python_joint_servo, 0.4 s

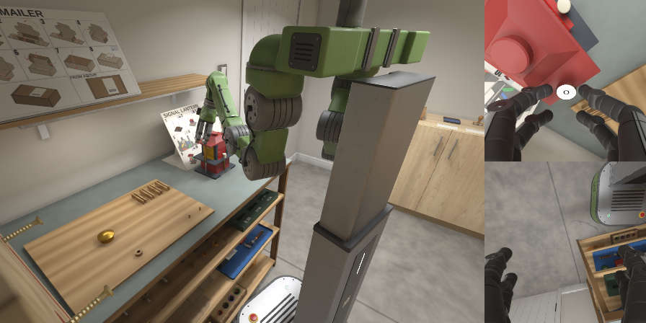R joints 73 -52 84 84 111 158 -51, 164 -464 89, 0 0 -100, 0 100 0, 126, tips 18 -74 147, 18 74 147, -18 74 147, -18 -74 147. L joints -19 8 69 46 86 165 84, 565 109 191, 15 25 -96, -87 49 0, 31, tips 19 24 147, 18 -24 147, -18 -23 146, -18 23 146. Torso joints 739. Base. Camera -325 650 635, 66 -58 -48, -65 -76 3
right.servo_j([1.267, -0.899, 1.460, 1.472, 1.939, 2.757, -0.899])
right.gripper.move(0.126)
right.move_thumb(0.018, -0.074, 0.147)
right.move_index(0.018, 0.074, 0.147)
right.move_middle(-0.018, 0.074, 0.147)
right.move_ring(-0.018, -0.074, 0.147)
left.servo_j([-0.324, 0.143, 1.200, 0.806, 1.504, 2.877, 1.471])
left.gripper.move(0.031)
left.move_thumb(0.019, 0.024, 0.147)
left.move_index(0.018, -0.024, 0.147)
left.move_middle(-0.018, -0.023, 0.146)
left.move_ring(-0.018, 0.023, 0.146)
torso.move(0.739)
base.move(0.000, 0.000, 0.000)

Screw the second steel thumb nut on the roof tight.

right.servo_j([1.267, -0.900, 1.462, 1.471, 1.939, 2.758, -0.900])
left.servo_j([-0.309, 0.306, 1.364, 0.259, 1.533, 2.890, 2.251])
left.move_index(0.018, -0.023, 0.147)
left.move_middle(-0.018, -0.024, 0.146)
left.move_ring(-0.018, 0.023, 0.147)
